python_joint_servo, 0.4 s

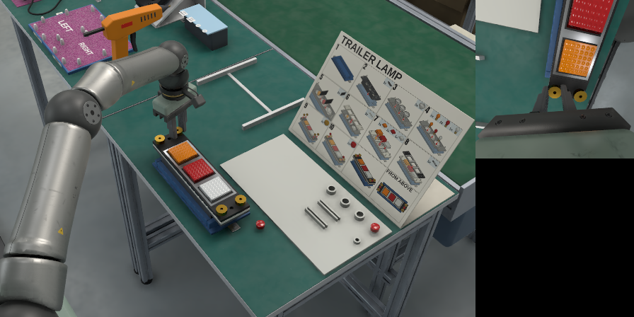R joints -52 65 -31 51 30 70 102, 579 445 79, 0 0 -100, -97 -25 0, 23. Torso joints 514. Base. Camera 38 -549 1089, 42 57 -70, 81 -59 1
arm.servo_j([-0.912, 1.136, -0.544, 0.895, 0.522, 1.221, 1.781])
arm.gripper.move(0.023)
torso.move(0.514)
base.move(0.000, 0.000, 0.000)

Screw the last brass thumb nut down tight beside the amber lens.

arm.servo_j([-0.958, 1.165, -0.671, 0.899, 0.646, 1.248, 2.304])
arm.gripper.move(0.033)
torso.move(0.515)
